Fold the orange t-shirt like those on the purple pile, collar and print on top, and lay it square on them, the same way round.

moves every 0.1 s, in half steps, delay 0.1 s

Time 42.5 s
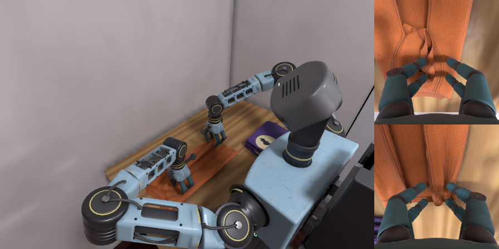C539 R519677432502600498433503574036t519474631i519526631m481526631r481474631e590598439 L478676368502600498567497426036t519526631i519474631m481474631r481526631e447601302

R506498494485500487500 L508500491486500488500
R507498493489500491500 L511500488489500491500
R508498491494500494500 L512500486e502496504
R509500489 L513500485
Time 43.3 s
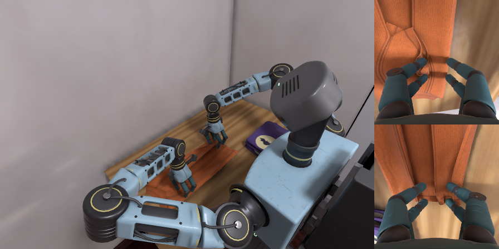C539 R521677429509599490434513574036t519474631i519526631m481526631r481474631e589599440 L482676364509599490566487426036t519526631i519474631m481474631r481526631e447601302

R513498487 L519500479
R512498486 L518500481
R512500486 L518500481
R512500486 L517500482
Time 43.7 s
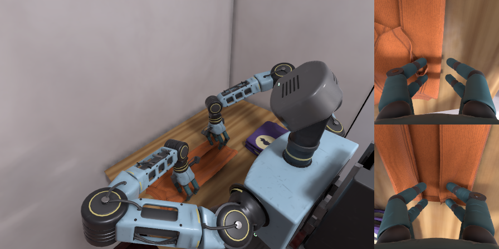C539 R523676427509599490434513574036t519474631i519526631m481526631r481474631e591598440 L485676361509599490566487426036t519526631i519474631m481474631r481526631e447601300

R513500487 L517500482
R513498487 L516498484
R513498487 L513498485
R511494488 L512492486
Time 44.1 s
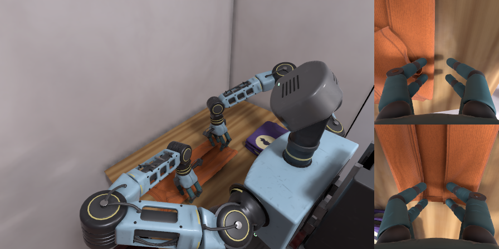C539 R525677425509599490434513574036t519474631i519526631m481526631r481474631e592598440 L487676358509599490566487426036t519526631i519474631m481474631r481526631e447601299

R511488488 L511488488
R511478488 L509480489
R509470489e508484496 L509474489
R509466489e509480494 L508468491
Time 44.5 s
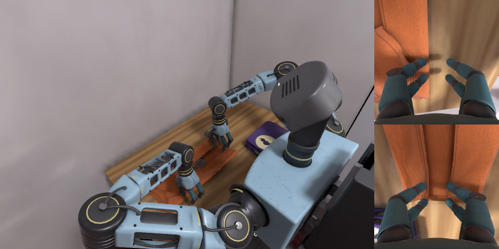C539 R526674423509599490434513574036t519474631i519526631m481526631r481474631e594596440 L489674356509599490566487426036t519526631i519474631m481474631r481526631e447601297

R508462491 L508464491
R508462491 L507464493
R508464491 L507466493
R506474494 L505476496
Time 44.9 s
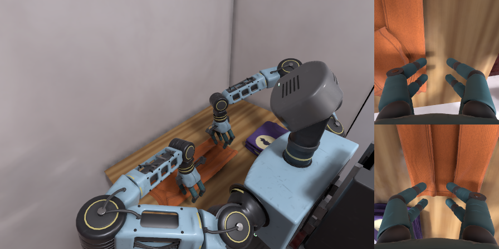C539 R528668422509599490434513574036t519474631i519526631m481526631r481474631e596593439 L490668355509599490566487426036t519526631i519474631m481474631r481526631e448599295

R505486496
hold
hold
hold
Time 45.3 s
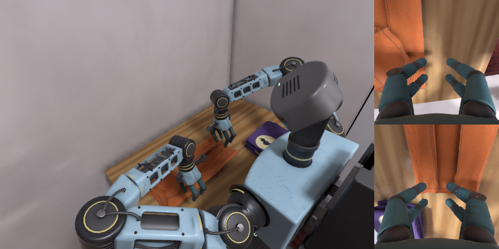C539 R528666421509599490434514574036t519474631i519526631m481526631r481474631e597593439 L490666355509599490566487426036t519526631i519474631m481474631r481526631e448599295

R502500497500494500500t500497500i500503500m500503500r500497500 L499496509500496500500t500503500i500497500m500497500r500503500e503490509
R505500496500490500500 L494494520499490502500
R506500494501484503500 L489492531501486503500
R508500496501482503500m500501500 L484490538501482503500
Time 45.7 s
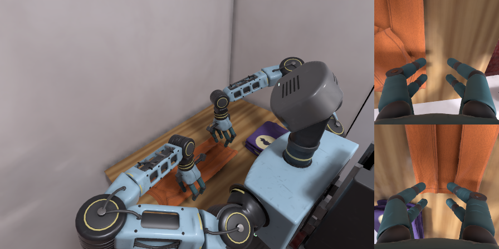C539 R528666421510599490432514572041t519471631i519528631m481528631r481472631e597593439 L489665357509599490569487428040t519528631i519472631m481472631r481528631e448597297

R506498494501480503500 L483490544502480504500
R507498493501478503500 L483490547502478504500
R507498493502476504500 L484490552502476504500
R510500492502474504500 L484490557502474504500
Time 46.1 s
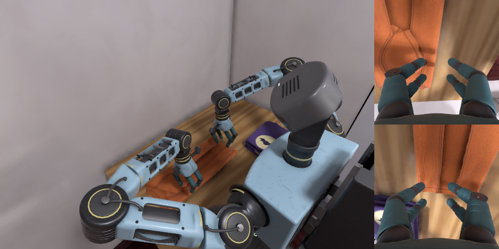C539 R529666420509599492423512563042t519471631i519529631m481529631r481471631e598593439 L486664364508599492577488437041t519529631i519471631m481471631r481529631e449595302

R510500492502472504500 L485490562502472504500
R510500492501470503500e507498500 L485490565502470504500e513482549
R510500492501468506500e507498500 L489492567504468505500
R511500491501466506500 L490492568504466505500
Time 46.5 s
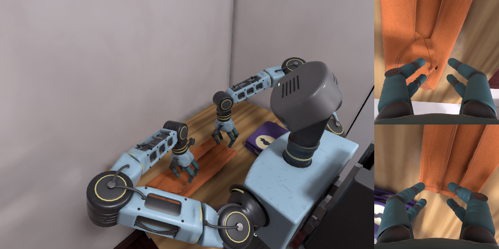C539 R531666419508600494414510549042t519471631i519529631m481529631r481471631e599593439 L483662375508599493586490451041t519529631i519471631m481471631r481529631e450593310

R511498491501464506500 L494492570503464507500
R511500491502462504500 L495494572503464507500
R510500492502462504500 L500496572503462507500
R510500492501462506500 L505496571504462505500
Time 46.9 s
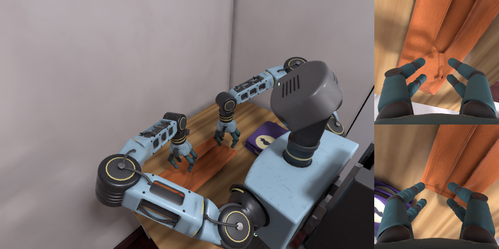C539 R532666418506600497405506530042t519471631i519529631m481529631r481471631e601594440 L482661387505600495595493470041t519529631i519471631m481471631r481529631e453591321

R510500492501462506500 L509496569504460505500
R510500492501460506500 L514496565504460505500
R508500491501460506500e510500499 L519498561503460507500
R507500493501460506500 L526498558503460507500
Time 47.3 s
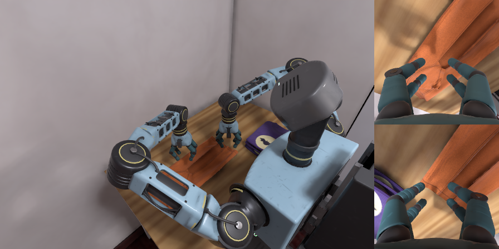C539 R534666417503600498400503507042t519471631i519529631m481529631r481471631e604595440 L483661399503600497600496493041t519529631i519471631m481471631r481529631e458590331

R507500493502460504500 L531500554503460507500e539490553
R509500494502462504500 L534500550504462505500
R508500496502464504500 L538502547501464506500
R508502496501466506500 L544504546499468504500
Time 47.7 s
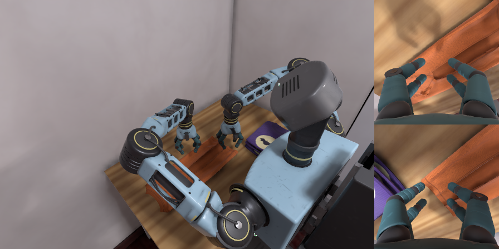C539 R535666416500600500401500484042t519471631i519529631m481529631r481471631e605595440 L488661409500600499599500516041t519529631i519471631m481471631r481529631e465589340

R506502494501468506500 L546508546498468503500
R505504496501470506500 L548510547499470502500
R505504496501470503500 L551512546499470502500
R505506496501472503500 L551514546499472502500e555516554
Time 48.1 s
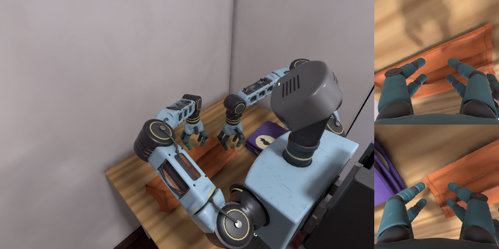C539 R536667415497600500406497466042t519471631i519529631m481529631r481471631e608597441 L495662417499600497594502534041t519529631i519471631m481471631r481529631e472591349

R505506496501472503500 L552516545499474502500
R505506496501474503500 L550516543499474502500
R505506496501476503500 L550516541499476502500
R502506497501476503500 L546516538499476502500
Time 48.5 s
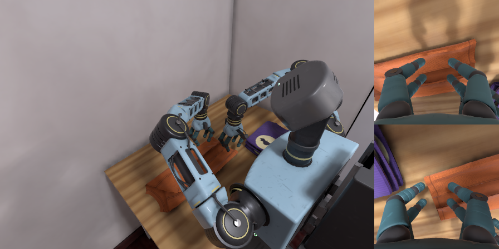C539 R536668415496600500413496451042t519471631i519529631m481529631r481471631e609598441 L504665425498600495587504548041t519529631i519471631m481471631r481529631e482594358

R502506497501478503500 L545516537499478502500
R502506497501480503500 L543516533499480502500
R502506497501482503500 L539514531499482502500
R501504498501484503500 L537514527499484502500
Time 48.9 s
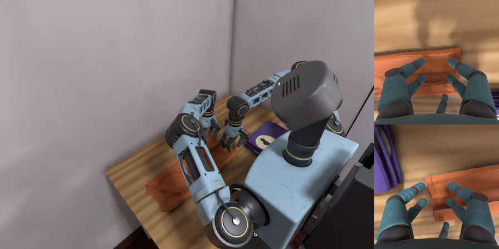C539 R537669415494600499420495440042t519471631i519529631m481529631r481471631e610599441 L512668432498600493580506559041t519529631i519471631m481471631r481529631e491600364

R501504498501486503500 L534512525500486500500
R499502497501488503500 L527510521500488500500
R499502497502492501500 L518506512
hold
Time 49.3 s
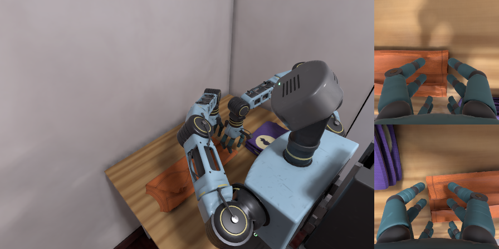C539 R537670415492600499425494434042t519471631i519529631m481529631r481471631e611600442 L517670436499600492575506566041t519529631i519471631m481471631r481529631e499605367

hold
hold
hold
hold
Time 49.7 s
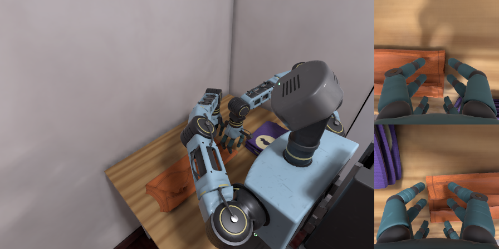C539 R537670415493600499426494433042t519471631i519529631m481529631r481471631e611600442 L518670437499600492575506566041t519529631i519471631m481471631r481529631e499605368

R501498496e501492498
L499498494
hold
hold
hold
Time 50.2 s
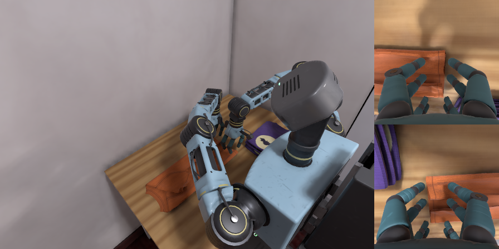C539 R537670415493600499426494433042t519471631i519529631m481529631r481471631e611599441 L518670437499600492575506566041t519529631i519471631m481471631r481529631e499605367

R498504499 L498504496
R498510499 L499510494
R497518498 L497518493
R498524496 L498524492502498501500
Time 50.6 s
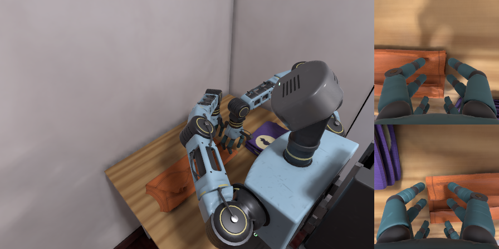C539 R537672415493600499426494433042t519471631i519529631m481529631r481471631e610600442 L518672436499600492575506566041t519529631i519471631m481471631r481529631e498605367

R498528496 L497528491
R498530496 L498528492
R497526498 L498524492
R498520499 L499518494
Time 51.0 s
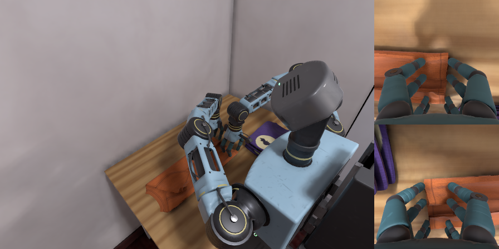C539 R536677415493600499426494433042t519471631i519529631m481529631r481471631e609602442 L517677435498600493574506567041t519529631i519471631m481471631r481529631e496607367

L499512494
R499504497
hold
hold
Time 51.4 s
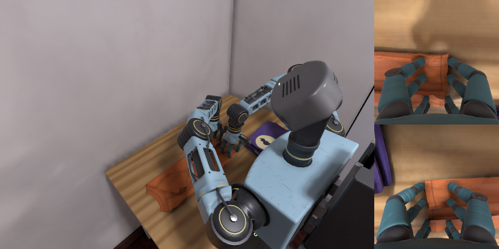C539 R536678415493600499426494433042t519471631i519529631m481529631r481471631e608602442 L517678435498600493574506567042t519529631i519471631m481471631r481529631e496607367

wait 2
R501500498 L499500497
R501502498 L499502497t500501500
R499506497
R499506497 L499502497
R498506499 L499502497
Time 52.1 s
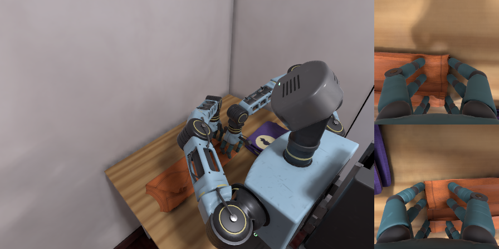C539 R536679415493600499426494433042t519471631i519529631m481529631r481471631e608603443 L517679435498600493574506567042t519529631i519471631m481471631r481529631e496608367

R498506499
Ri500501500 L499504497
hold
hold
Rt499500500
